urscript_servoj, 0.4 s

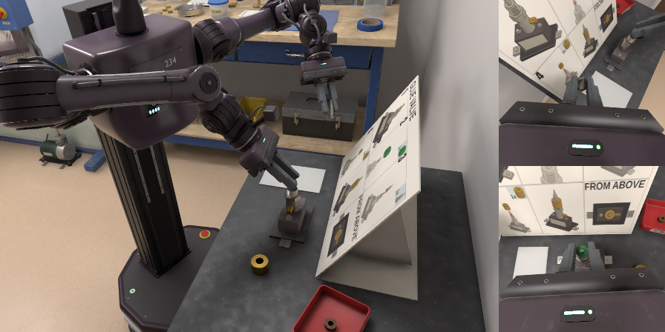R joints 121 28 -111 117 -51 -16 -29, 527 18 132, 61 33 -72, 47 -88 0, 21. L joints -36 88 60 131 -63 10 -79, 468 251 181, 57 -42 -71, -59 -80 0, 14. Torso joints 623. Base. Camera 937 -513 670, -57 57 -60, 74 67 -7
servoj([2.1154, 0.4834, -1.9294, 2.0432, -0.8951, -0.2879, -0.5111]) # right
rq_move(207) # right
servoj([-0.6303, 1.5419, 1.0457, 2.2829, -1.1043, 0.1667, -1.3854]) # left
rq_move(222) # left
set_torso([0.623])
set_base([0.000, 0.000, 0.0000])

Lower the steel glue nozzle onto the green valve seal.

servoj([2.0972, 0.4825, -1.9408, 2.0453, -0.8840, -0.3093, -0.5178]) # right
rq_move(213) # right
servoj([-0.6302, 1.5427, 1.0458, 2.2833, -1.1041, 0.1665, -1.3844]) # left
rq_move(228) # left
set_base([0.000, 0.000, -0.0001])
